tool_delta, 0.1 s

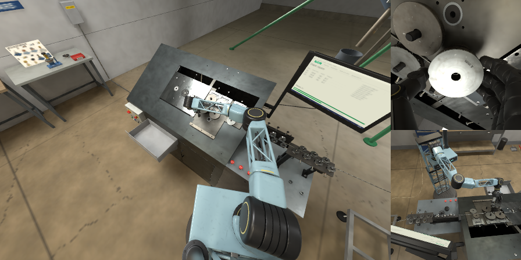R 77 840 902, 44 70 56, -89 43 15, 98, tips 0 -61 176, 30 51 179, 0 60 178, -30 52 179. Base. Camera 1938, 0 80 61, 100 0 0

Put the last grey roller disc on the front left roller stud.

R497496498500500500485t500524499i500484499m500485500r500485498 B500500500
